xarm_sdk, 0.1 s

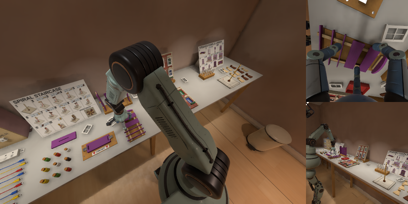R 445 183 72, 1 0 -100, 99 -16 1, 85, tips 0 -51 147, 44 25 147, -44 25 147. Base. Camera 36 173 745, 55 -31 -78, -49 -87 0
arm.set_servo_cartesian([444.5, 183.5, 72.2, 179.6, -0.2, 80.8])
arm.set_gripper_position(509)
arm.move_thumb(0.0, -50.6, 147.0)
arm.move_index(43.8, 25.4, 146.8)
arm.move_middle(-43.5, 25.4, 146.8)
base.move(0.0, 0.0, 0.0)

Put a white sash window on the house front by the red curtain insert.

arm.set_servo_cartesian([444.2, 183.4, 72.3, 179.6, -0.2, 80.8])
arm.set_gripper_position(511)
arm.move_thumb(0.0, -50.9, 147.0)
arm.move_index(44.3, 25.5, 146.9)
arm.move_middle(-43.3, 25.1, 146.5)
base.move(-0.9, 31.8, 0.1)
